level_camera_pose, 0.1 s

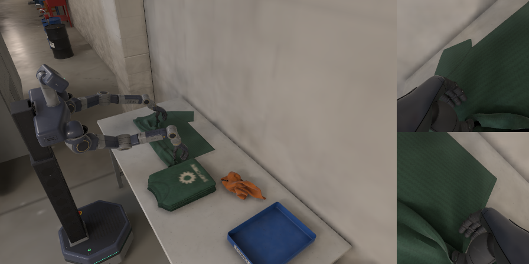R -143 1199 1363, -28 94 -17, 81 33 49, 35, tips 15 22 124, 21 72 125, 4 72 125, -12 72 121, -28 74 109. L -310 1200 1823, -5 100 -3, -86 -5 -51, 36, tips 15 -21 124, 21 -72 125, 4 -72 125, -12 -73 122, -28 -74 109. Base. Camera 1231, 0 59 81, 100 1 0
R464800591472594483581533549035t500500500i500500500m500500500r500500500l500500500 L423800706495600497414495449036t500500500i500500500m500500500r500500500l500500500 B500500500

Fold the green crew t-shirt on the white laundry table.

R465796591478596486583526550036 L423796706496600498414495449036t500501500m500499500
